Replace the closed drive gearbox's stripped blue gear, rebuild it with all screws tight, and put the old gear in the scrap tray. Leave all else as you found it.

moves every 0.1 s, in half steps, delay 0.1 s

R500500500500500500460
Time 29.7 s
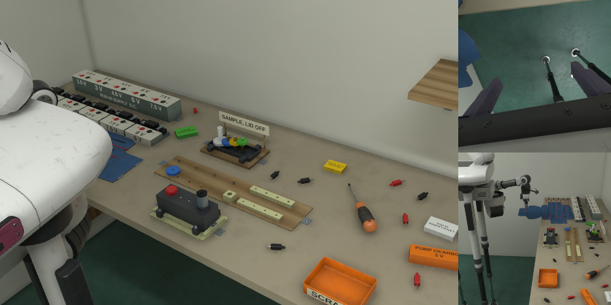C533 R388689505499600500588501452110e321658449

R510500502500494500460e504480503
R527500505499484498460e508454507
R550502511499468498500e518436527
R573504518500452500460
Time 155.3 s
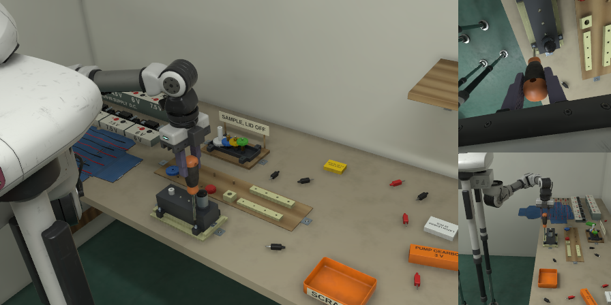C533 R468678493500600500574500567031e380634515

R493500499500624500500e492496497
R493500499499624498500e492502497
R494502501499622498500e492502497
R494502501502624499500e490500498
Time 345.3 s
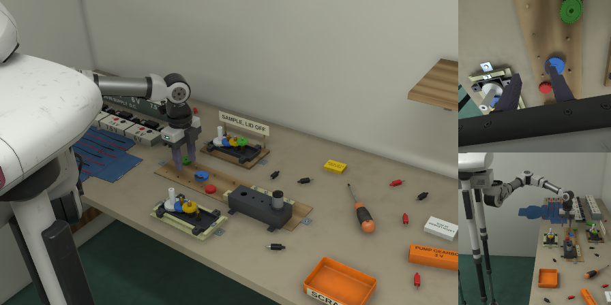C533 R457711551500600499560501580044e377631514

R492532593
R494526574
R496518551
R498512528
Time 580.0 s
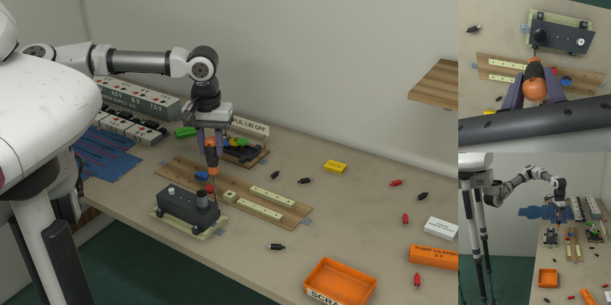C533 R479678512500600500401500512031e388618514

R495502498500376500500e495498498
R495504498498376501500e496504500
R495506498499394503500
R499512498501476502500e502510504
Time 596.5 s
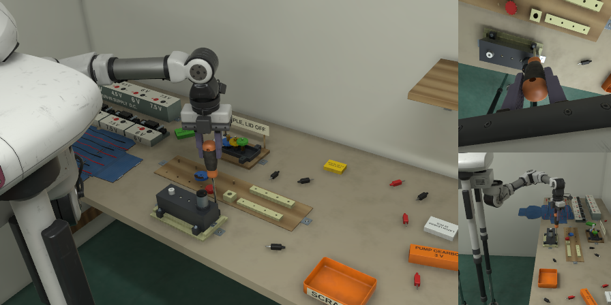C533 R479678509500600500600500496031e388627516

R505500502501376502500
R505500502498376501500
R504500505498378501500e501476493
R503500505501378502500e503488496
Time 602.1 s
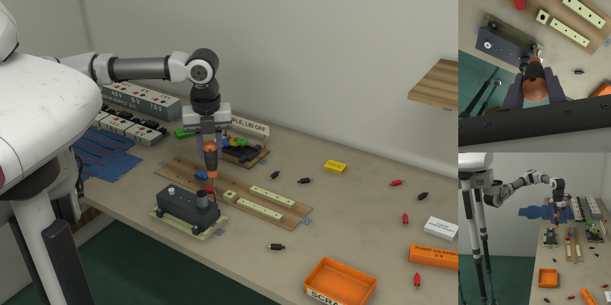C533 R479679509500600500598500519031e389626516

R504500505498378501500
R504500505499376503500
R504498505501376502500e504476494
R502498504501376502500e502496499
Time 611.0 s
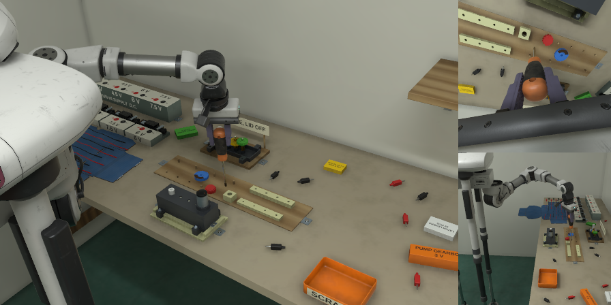C533 R484685535502598519401500511031e392620516

R500500500
hold
R500500500
R500506500
R500510500
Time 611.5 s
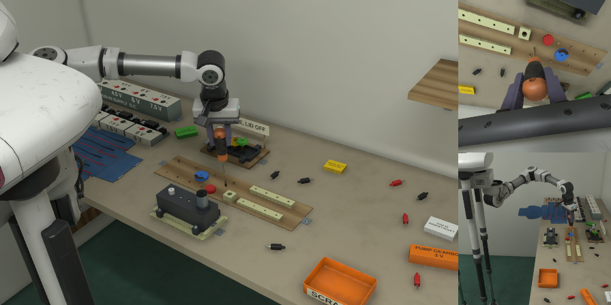C533 R484685535503598519401500511031e392620516

R500510500
R500508500500498500500
R500510500
R500500500500500500500
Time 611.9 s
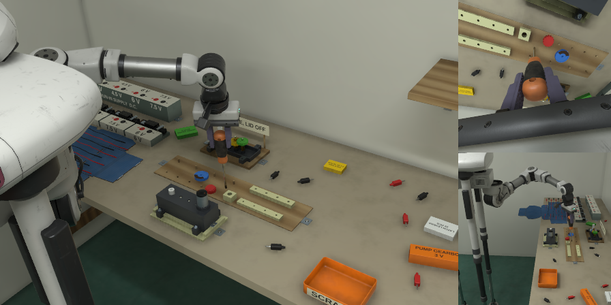C533 R484687534502598519401500510031e393621516

hold
hold
hold
hold
hold
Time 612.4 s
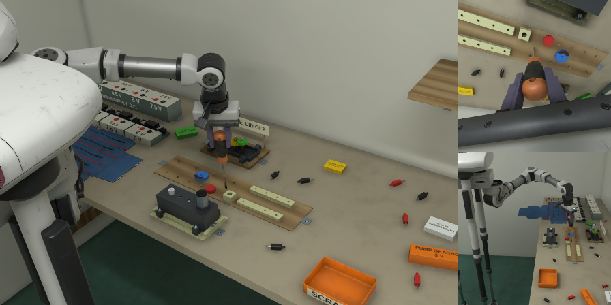C533 R484687535502598519401500510031e392621516

R500502500
R499504498
R499506489
R498508481496500502500
R497510475484500503500
R498512472471500505500
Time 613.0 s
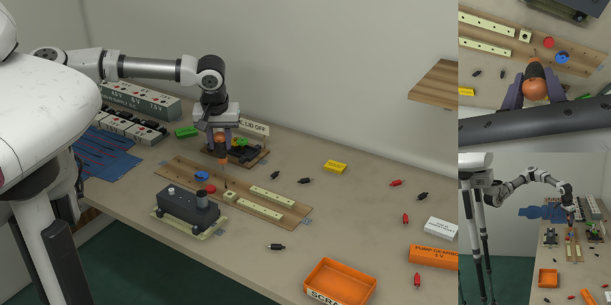C533 R484687533502598519401500510032e392620516

R498512477464500504500
R498510483464500504500
R499510489464500504500
R499510494464500504500
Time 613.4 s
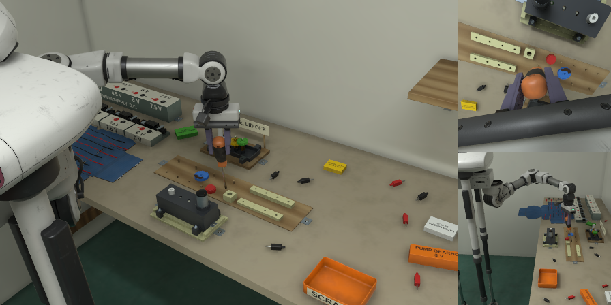C533 R484688528500600498401500510032e394625517

R498510496464500504500
R499510498464500504500
R499510498466502503500
R499512498466502503500
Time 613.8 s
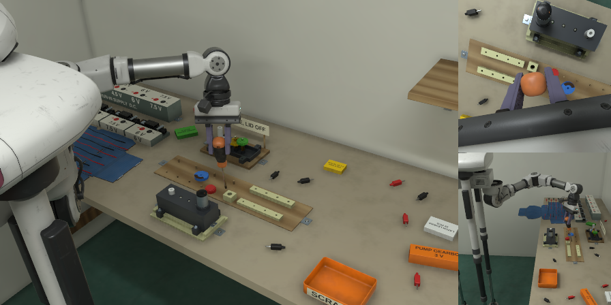C533 R483688527497596473401500510032e397631519

R501512497466500503500
R500514500467500505500
R500514500479500503500
hold
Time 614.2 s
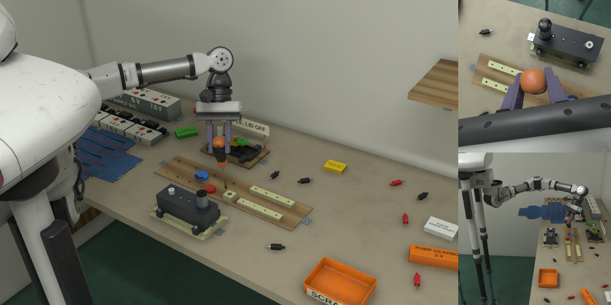C533 R483687526494587451401500511032e403637521

hold
R503498501498500501506
R506478499
R516454492
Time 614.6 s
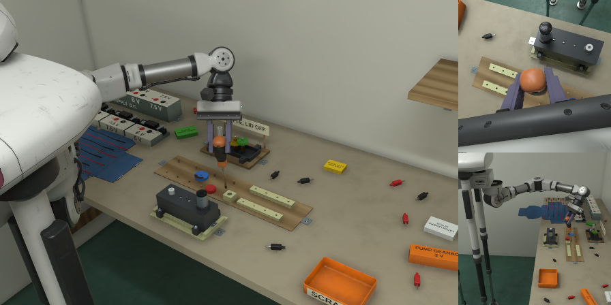C533 R484687526494585448401499510031e403638521

R531444485502500499500
R557462476508498498500
R583484469517498498500
R604498463532496498500
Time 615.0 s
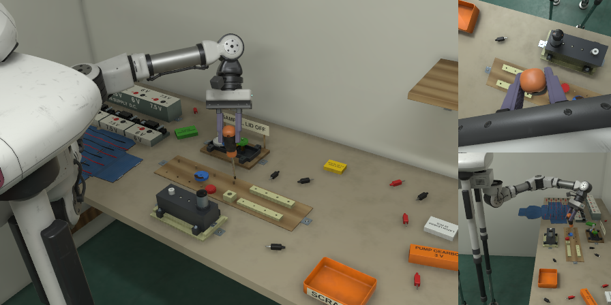C533 R493678523495587451400500510031e409633520

R614502460545494496500
R617508461551492495500
R618520463551492495500
R614536464549492496500
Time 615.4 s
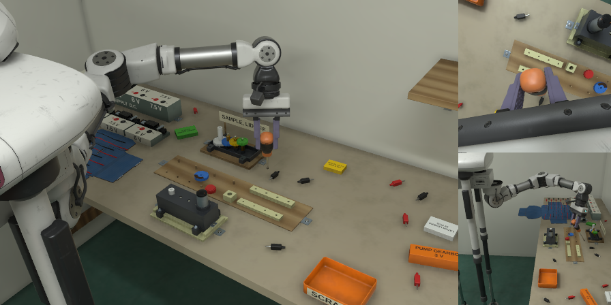C533 R520680514498599485400499505031e430623516

R611550464547494497500
R608556465546494498500e609500454
R604560467547494500500e615512444
R602564468547494500500
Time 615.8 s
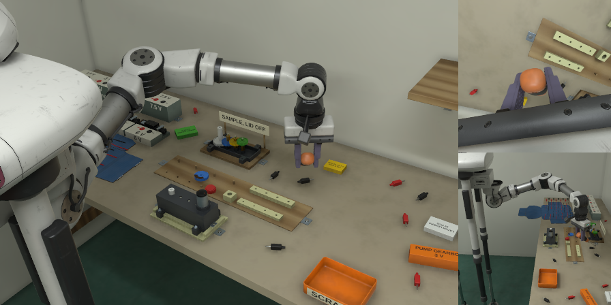C533 R540689507500599514400499501031e447621509

R601564466547494500500
R600564467547494500500
R596566469545494500500
R584572472540496500500
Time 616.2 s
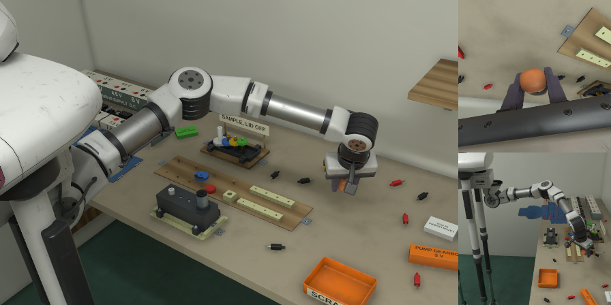C533 R564703500497588548400500495031e478631487

R567576478531496500500
R540574487520498499500
R518566496511498499500
R504552500
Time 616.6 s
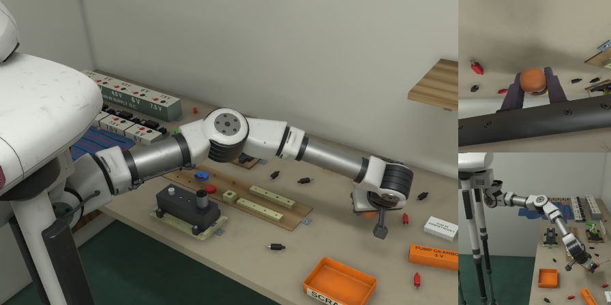C533 R574718496496579561400500493031e490645471

R500540500
R500524500
hold
hold
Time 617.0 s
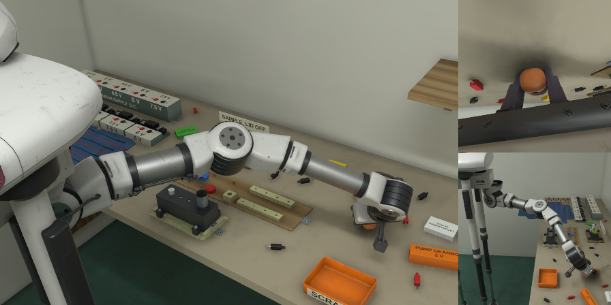C533 R574723496496579561400501493031e491649470

hold
R498502501
R498506501
R500508500
R500508500
R500510500
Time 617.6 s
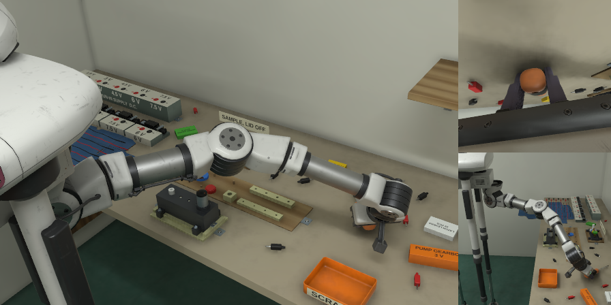C533 R574724496496579561400501493031e491649470

R500500500
hold
hold
hold
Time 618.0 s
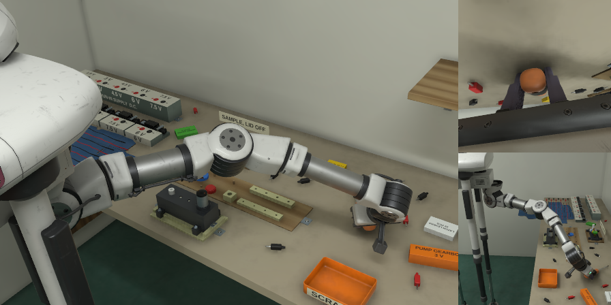C533 R574724496496579561400501493031e491649470

hold
hold
R500500500500500500521
hold
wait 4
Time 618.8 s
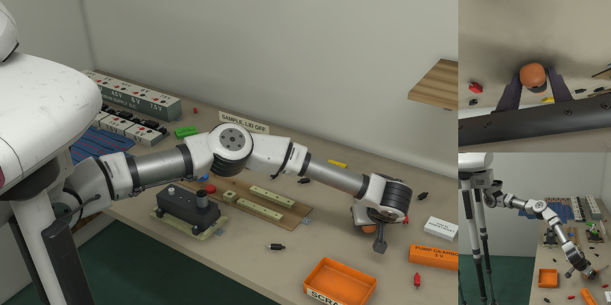C533 R574724496496579561400501493048e491649470

R499496498
R500480496
R502462490
R502446486
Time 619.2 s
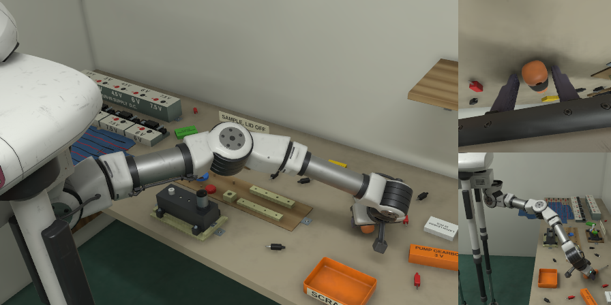C533 R574722495496579561400501493052e491647470

R499438485500502500496
R492444493498506501500
R481456502496512502500
R468472516494524501500
